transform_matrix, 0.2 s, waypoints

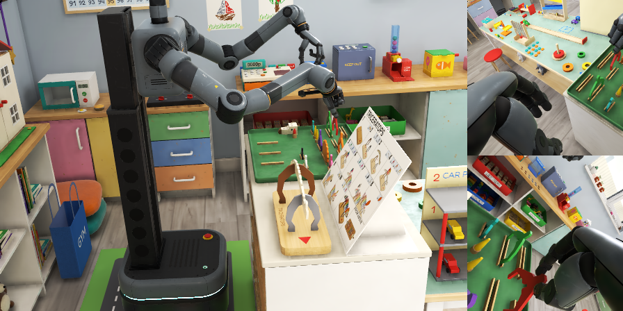R 690 -64 138, 30 8 -95, 28 95 17, 1, tips 16 33 123, 24 58 125, 6 44 69, -13 41 61. L 633 274 255, -22 -25 -94, -92 36 12, 42, tips 17 -17 124, 26 -76 125, 6 -76 124, -13 -40 66. Base. Camera 344 -1961 814, -2 92 -40, 100 0 -6
right matrix: -0.912 0.278 0.302 0.690 0.315 0.946 0.081 -0.064 -0.263 0.169 -0.950 0.138; gripper: 0.001; thumb: 0.016 0.033 0.123; index: 0.024 0.058 0.125; middle: 0.006 0.044 0.069; ring: -0.013 0.041 0.061
left matrix: -0.312 -0.924 -0.220 0.633 -0.899 0.363 -0.247 0.274 0.308 0.121 -0.944 0.255; gripper: 0.042; thumb: 0.017 -0.017 0.124; index: 0.026 -0.076 0.125; middle: 0.006 -0.076 0.124; ring: -0.013 -0.040 0.066
base: 0.000 0.000 0.000

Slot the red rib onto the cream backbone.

right matrix: -0.912 0.277 0.301 0.691 0.314 0.946 0.081 -0.064 -0.262 0.169 -0.950 0.139; thumb: 0.018 0.042 0.121; index: 0.024 0.049 0.121; middle: 0.006 0.044 0.066; ring: -0.013 0.041 0.058
left matrix: -0.316 -0.923 -0.220 0.633 -0.896 0.366 -0.250 0.273 0.312 0.118 -0.943 0.255; gripper: 0.043; index: 0.027 -0.076 0.125; middle: 0.006 -0.077 0.124
base: 0.000 0.000 -0.001
